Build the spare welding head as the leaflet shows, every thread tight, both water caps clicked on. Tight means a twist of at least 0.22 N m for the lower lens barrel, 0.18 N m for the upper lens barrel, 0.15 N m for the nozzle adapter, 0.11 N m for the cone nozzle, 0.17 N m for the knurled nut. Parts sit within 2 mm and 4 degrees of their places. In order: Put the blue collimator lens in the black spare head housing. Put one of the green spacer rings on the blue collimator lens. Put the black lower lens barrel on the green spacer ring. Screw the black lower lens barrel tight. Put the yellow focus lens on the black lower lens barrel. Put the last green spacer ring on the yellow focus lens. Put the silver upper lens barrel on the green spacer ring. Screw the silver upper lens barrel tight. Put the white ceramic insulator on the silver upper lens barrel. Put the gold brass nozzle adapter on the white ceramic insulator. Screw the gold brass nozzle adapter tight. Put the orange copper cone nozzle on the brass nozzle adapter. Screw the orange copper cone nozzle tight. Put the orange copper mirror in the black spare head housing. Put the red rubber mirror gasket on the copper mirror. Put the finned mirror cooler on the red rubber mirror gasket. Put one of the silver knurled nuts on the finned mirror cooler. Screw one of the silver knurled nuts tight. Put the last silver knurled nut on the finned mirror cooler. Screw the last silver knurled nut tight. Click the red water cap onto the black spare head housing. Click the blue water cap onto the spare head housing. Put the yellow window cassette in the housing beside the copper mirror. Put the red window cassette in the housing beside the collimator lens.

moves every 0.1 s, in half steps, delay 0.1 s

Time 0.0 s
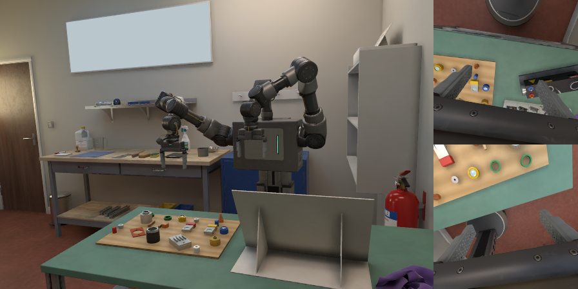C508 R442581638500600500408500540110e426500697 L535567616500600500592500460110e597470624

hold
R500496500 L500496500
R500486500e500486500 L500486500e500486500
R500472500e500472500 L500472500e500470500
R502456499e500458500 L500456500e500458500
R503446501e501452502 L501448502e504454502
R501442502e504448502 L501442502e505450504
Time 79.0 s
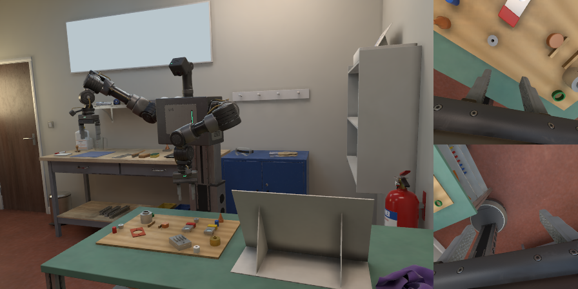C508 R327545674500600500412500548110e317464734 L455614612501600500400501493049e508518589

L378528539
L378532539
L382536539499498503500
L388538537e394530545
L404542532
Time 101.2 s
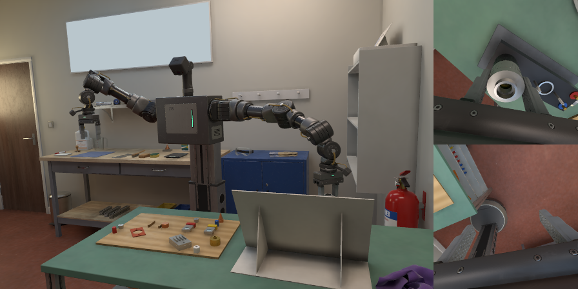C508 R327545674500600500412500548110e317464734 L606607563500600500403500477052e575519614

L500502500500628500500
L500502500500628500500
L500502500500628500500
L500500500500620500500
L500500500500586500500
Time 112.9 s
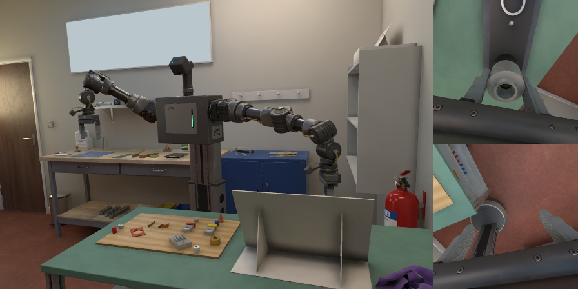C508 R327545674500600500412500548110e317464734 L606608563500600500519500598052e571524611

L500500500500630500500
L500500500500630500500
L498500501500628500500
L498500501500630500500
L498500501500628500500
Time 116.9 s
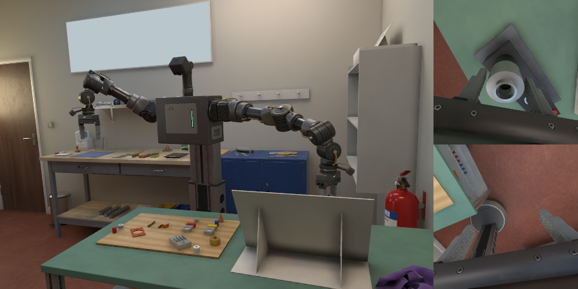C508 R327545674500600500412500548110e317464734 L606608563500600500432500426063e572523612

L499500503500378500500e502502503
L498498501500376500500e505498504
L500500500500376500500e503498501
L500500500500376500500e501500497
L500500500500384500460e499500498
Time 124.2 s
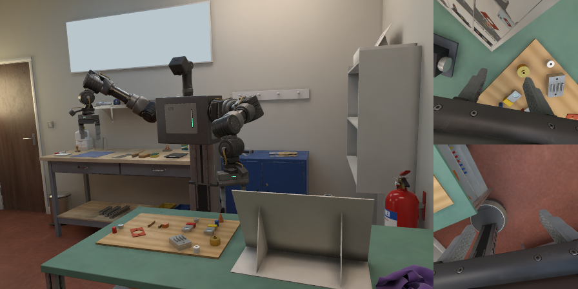C508 R327545674500600500412500548110e317464734 L510598537500600500402500480062e532511592

hold
hold
hold
B500500497
B500500487
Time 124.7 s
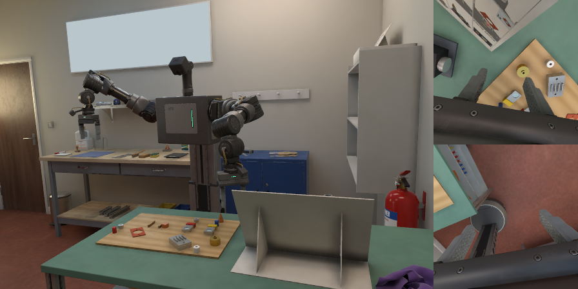C508 R327545674500600500412500548110e317464734 L509598537500600500402500480062e532511592

B500500471
R497500502 L496498501 B500500456
R494502506 L491498501 B500500443
B500500435
B500500427
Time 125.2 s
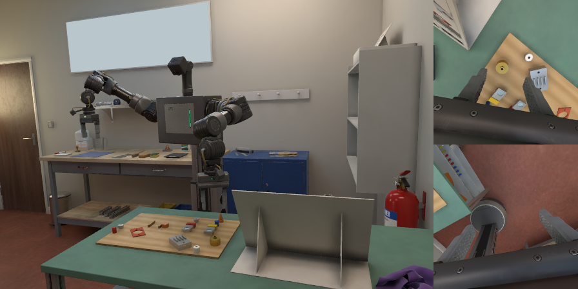C508 R322545689500600500418500557110e318464750 L487598533500600500400500492062e515511584

R499498503 L499498503 B500500425
B500500424
B500500429
B500500437
R502500499 B500500446
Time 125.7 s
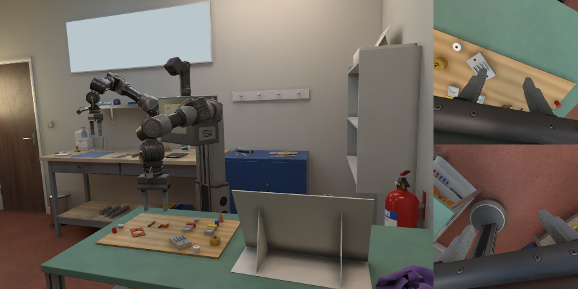C508 R316545728500600500436500577110e328464788 L434598534500600500402500518062e475511575

B500500458
L505502497 B500500473
R502498496 B499500489
R503498493 L507502496 B491500498
R503498493 B476500501
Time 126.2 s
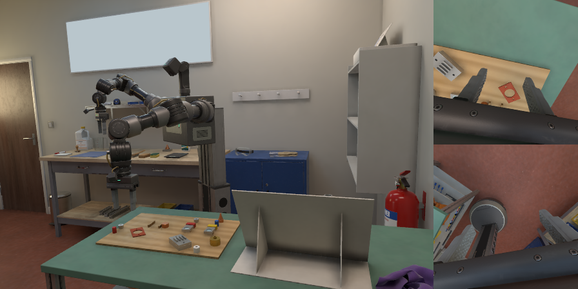C508 R317545748500600500447500585110e337464805 L408598539500600500405500531062e454511575

B460500501
B450500501
B446500500
B451500500
B462500500
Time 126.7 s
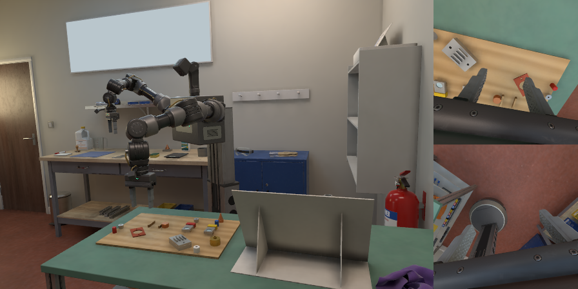C508 R334545758500600500447500585110e354464815 L426598549500600500405500531062e472511586

B478500500
B495500504
B511500517
B523501535
R499500496 L505502497 B533501552
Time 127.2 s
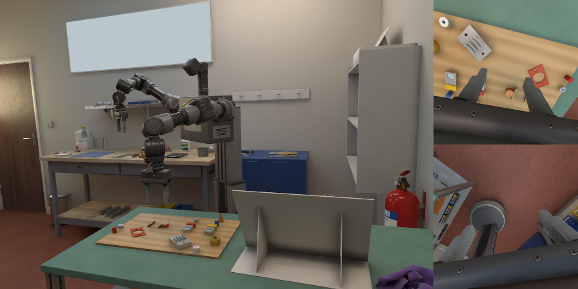C508 R341545760500600500445500584110e360464818 L437598554500600500404500529062e482511590

B540502561
R500500488 B542502565
L501504494 B542503566
B536502557
B528501544
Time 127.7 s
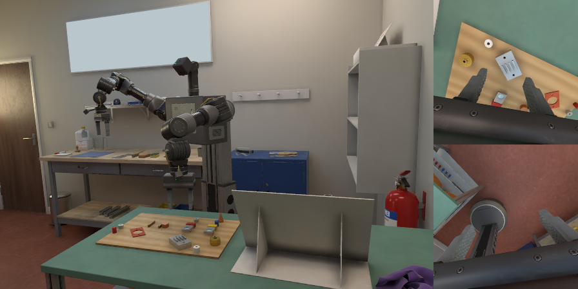C508 R326545715500600500429500570110e333464777 L464599534500600500400500508062e501511581

L500494507 B516501524
R504496514
R503496515 L497492509
hold
R499500503
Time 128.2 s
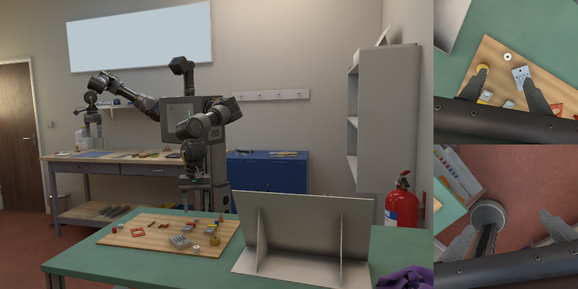C508 R323545698500600500423500564110e324464759 L476598529500600500400500500062e508511578

hold
hold
hold
hold
hold
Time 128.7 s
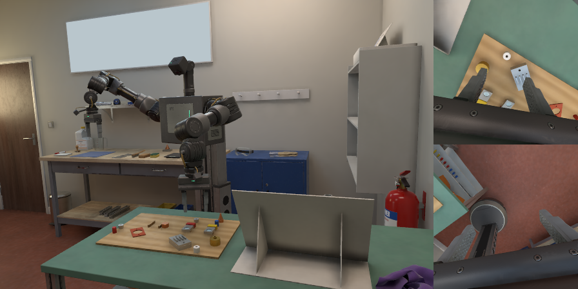C508 R323545698500600500423500564110e324464759 L475599529500600500400500500062e508511578

hold
hold
L499514498
L496530498500500500489
L492554498
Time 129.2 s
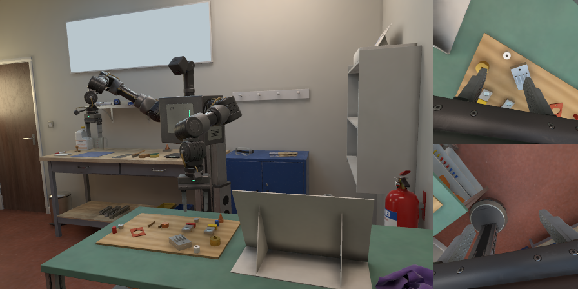C508 R323545698500600500423500564110e324464759 L475599529500600500400500500062e508511578

L487572499500500500475
L487592499
L489598498
L493590497
L497574499
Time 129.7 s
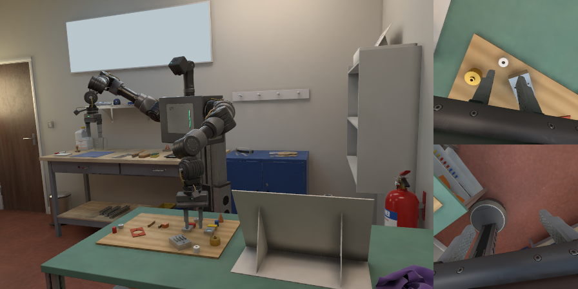C508 R323545699500600500423500564110e324464759 L473617529500600500400500500037e500523578

L500552500
L501534502
L500518500
hold
hold
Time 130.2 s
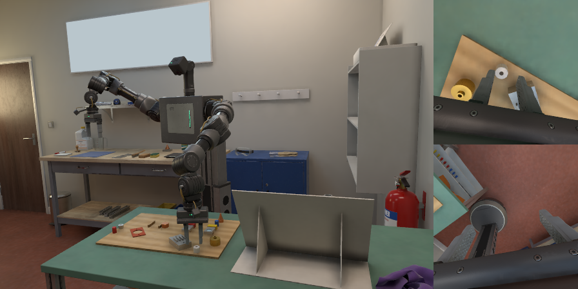C508 R323545699500600500423500564110e324464759 L472629529500600500400500500037e495532580

hold
L507508500
L513518501
L513526501
L504526499
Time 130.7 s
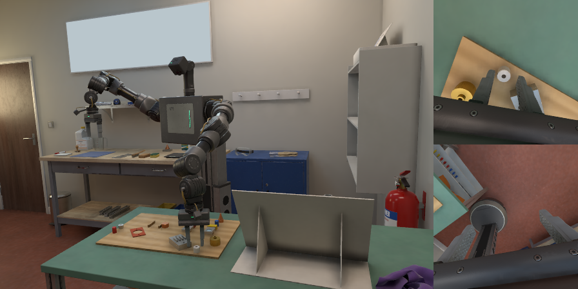C508 R323545699500600500423500564110e324464759 L474632529500600500400500500037e495534580

L500518500
hold
L500500500
L500498500500500500462
hold
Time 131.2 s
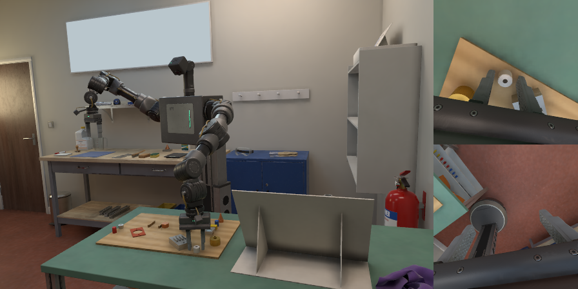C508 R323545699500600500423500564110e324464759 L474635529500600500400500500037e494537581

L500500500
hold
hold
hold
L500484500
L500462500
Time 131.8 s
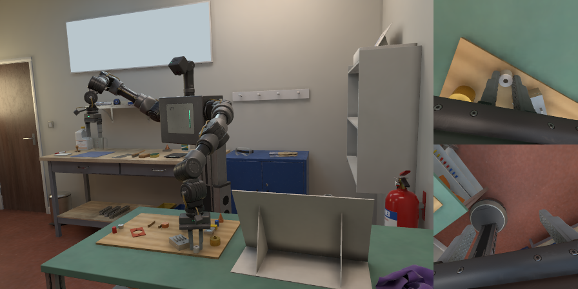C508 R323545699500600500423500564110e324464759 L474635529500600500400500500022e494537581

L500428500
L501402502
L501382502
L501376502
L501384502
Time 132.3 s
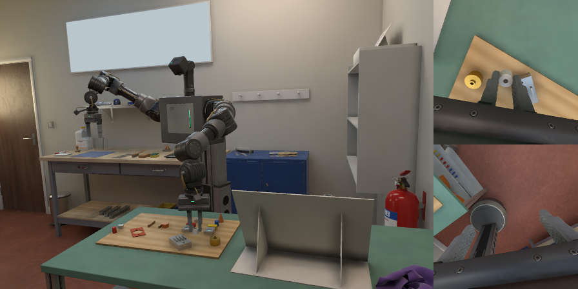C508 R323545699500600500423500564110e324464759 L474614528500600499400500500022e502524578

L500404500
L500432500
L500456500
L501478502
L500490500
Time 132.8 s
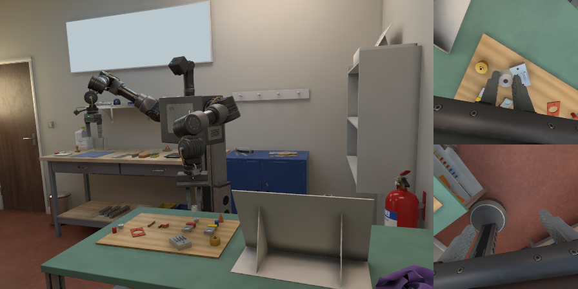C508 R323545699500600500423500564110e324464759 L474595528500600500400500500022e506511578

hold
hold
hold
B500500504
B500500517
L503500501 B500500536
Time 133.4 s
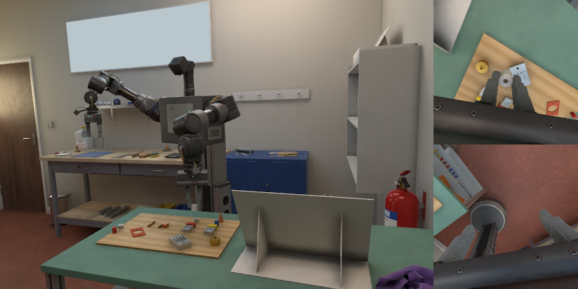C508 R323545698500600500423500564110e324464759 L475595529500600500400500500022e507510578

R504498495 L507502500 B500500553
B500500563
L508502497 B500500566
B499500563
B499500553
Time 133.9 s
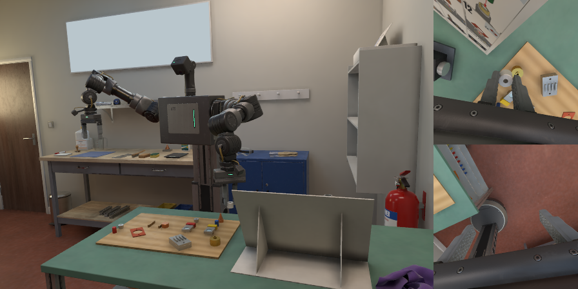C508 R331545672500600500412500548110e321464732 L512595533500600500402500481022e534510588

L495496503 B499500537
B499500519
R495502503 L493498500
R495502503
hold
